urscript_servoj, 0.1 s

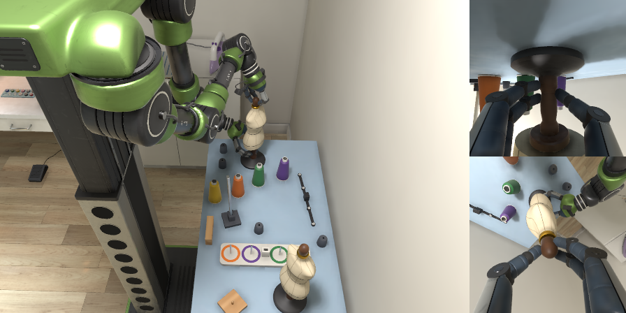R joints -73 40 63 -38 -105 -66, 331 374 1117, 11 25 -96, -72 69 10, 16, tips 0 -16 145, 12 17 147, -12 16 146. L joints 78 2 43 82 -75 114, 324 380 830, 59 -67 -45, 78 62 11, 19, tips 0 19 145, 12 -19 145, -12 -15 146. Torso joints 823. Base. Camera 281 -705 1977, -2 68 -74, 100 3 0
servoj([-1.2812, 0.6901, 1.1072, -0.6635, -1.8318, -1.1581]) # right
rq_move(222) # right
set_thumb([0.000, -0.016, 0.145]) # right
set_index([0.012, 0.017, 0.147]) # right
set_middle([-0.012, 0.016, 0.146]) # right
servoj([1.3621, 0.0396, 0.7486, 1.4342, -1.3148, 1.9838]) # left
rq_move(217) # left
set_thumb([0.000, 0.019, 0.145]) # left
set_index([0.012, -0.019, 0.145]) # left
set_middle([-0.012, -0.015, 0.146]) # left
set_torso([0.823])
set_base([0.000, 0.000, 0.0000])

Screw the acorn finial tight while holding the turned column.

servoj([-1.2814, 0.6841, 1.1213, -0.6641, -1.8288, -1.1777]) # right
rq_move(225) # right
set_thumb([0.000, -0.017, 0.145]) # right
set_index([0.012, 0.018, 0.147]) # right
set_middle([-0.012, 0.017, 0.146]) # right
servoj([1.3631, 0.0381, 0.7504, 1.4350, -1.3158, 1.9820]) # left
rq_move(247) # left
set_thumb([0.000, -0.005, 0.135]) # left
set_index([0.012, 0.004, 0.135]) # left
set_middle([-0.012, 0.002, 0.138]) # left
